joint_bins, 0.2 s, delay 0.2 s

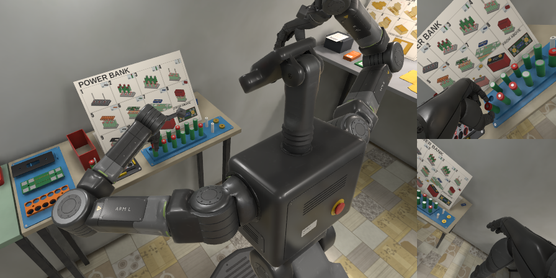R joints 138 68 -69 116 -79 110 -130, 360 -299 339, 0 0 -100, 100 0 0, 96, tips 15 -12 123, 21 106 124, 4 106 125, -13 107 122, -28 104 102. L joints 82 51 -64 121 55 -87 58, 500 176 68, 0 -1 -100, -99 10 0, 12, tips 15 -28 124, 15 -66 125, 6 -43 74, -10 -41 66, -21 -39 60. Torso joints 185. Base. Camera -220 412 761, 62 -40 -67, -56 -83 -2

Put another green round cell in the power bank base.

128 128 128 128 128 128 128 255 128 128 128 128 128 128 128 128 128 128 128 128 128 128 128 128 128 128 128 128 128 128 20 128 126 128 128 131 128 128 128 128 128 128 128 128 128 128 128 128 128 128
